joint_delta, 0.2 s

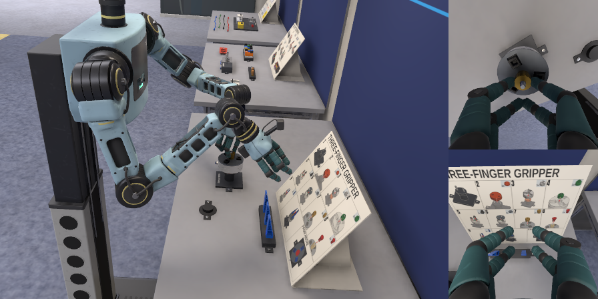R joints 7 2 -17 125 -8 -90 106, 519 -152 261, 69 0 -73, 0 -100 0, 28, tips 19 -22 131, 19 22 131, -19 22 131, -19 -22 131. L joints 32 39 -54 111 51 -103 116, 377 167 124, -10 6 -99, -49 -87 0, 20, tips 18 17 131, 19 -19 131, -19 -6 126, -19 5 126. Torso joints 872. Base. Camera 341 -1059 837, 2 87 -50, 100 1 6

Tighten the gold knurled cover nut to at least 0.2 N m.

R500500500500500500500499i500501499m500501499r500500500 L565531418507506535161485t500490497i500516494m500500501r500500501 B500500500
